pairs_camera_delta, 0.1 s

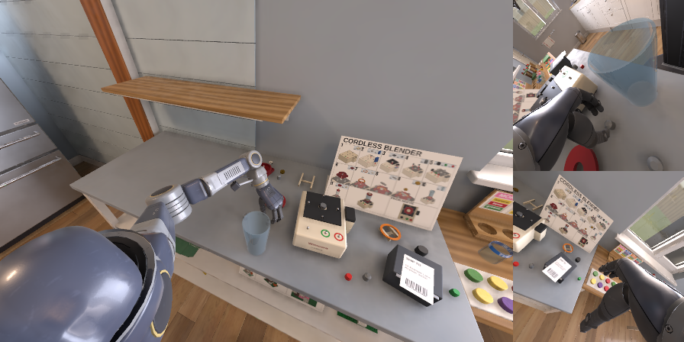R 506 204 244, 0 77 64, 48 -56 68, 96, tips 15 -12 123, 21 106 124, 4 106 125, -13 107 122, -28 104 102. L 50 179 726, 1 77 64, -72 -43 54, 35, tips 15 -22 125, 24 -72 125, 7 -72 125, -10 -40 66, -21 -39 60. Base. Head 28 39. Camera 655, 0 -77 -64

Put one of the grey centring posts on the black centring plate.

R: position x=+0 y=+0 z=+0 rotation rx=+0.0 ry=+0.0 rz=+0.1 | L: position x=-2 y=+8 z=+9 grip=-9 thumb thumb_x=+0 thumb_y=-9 thumb_z=-2 index index_x=+0 index_y=+4 index_z=-1 middle middle_x=+0 middle_y=+3 middle_z=-1 ring ring_x=+0 ring_y=+0 ring_z=-2 little little_x=+0 little_y=+0 little_z=-1 | base forward=+0 left=+0 turn_left=+0.0 | head pan=-0.1 tilt=+0.0
